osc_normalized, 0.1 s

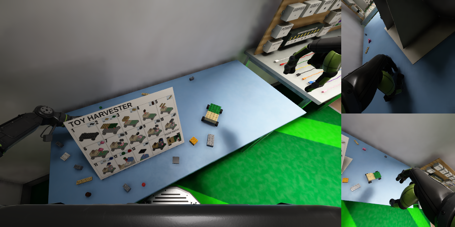R 395 -358 1168, 0 0 -100, 99 17 0, 60, tips 15 9 124, 24 84 125, 6 84 125, -10 40 66, -21 39 60. L 431 420 765, -1 0 -100, -32 95 1, 11, tips 17 -28 106, 17 -65 107, 6 -43 74, -10 -40 66, -22 -39 60. Base. Head 0 54. Camera 95 0 1415, 59 0 -81, 0 -100 0

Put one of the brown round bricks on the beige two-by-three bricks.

[0.000, 0.000, 0.000, 0.000, 0.000, 0.000, -0.25, 0.000, 0.000, 0.000, 0.000, 0.000, 0.000, 0.000, 0.000, 0.000, 0.000, 0.000, 0.000, 0.000, 0.000, 0.000, 0.001, -0.001, -0.006, 0.000, 0.000, 0.000, 0.78, 0.000, 0.000, 0.000, 0.000, 0.000, 0.000, 0.000, 0.000, 0.000, 0.000, 0.000, 0.000, 0.000, 0.000, 0.000, 0.000, 0.000, 0.000, 0.000, 0.000]
